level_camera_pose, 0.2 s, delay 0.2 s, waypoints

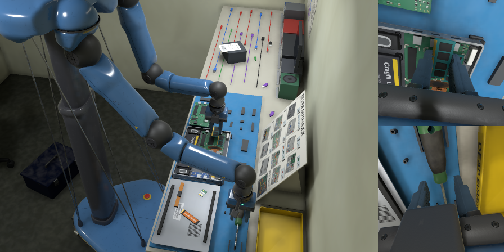R 171 1198 833, 0 100 0, 98 0 -20, 42. L 109 1200 1299, 0 100 0, 98 0 -21, 29. Base. Camera 1259, -1 67 74, 100 1 0
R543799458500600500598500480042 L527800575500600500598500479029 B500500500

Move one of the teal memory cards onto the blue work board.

R543799458500600500598500479042 L547800602500600500598500479021
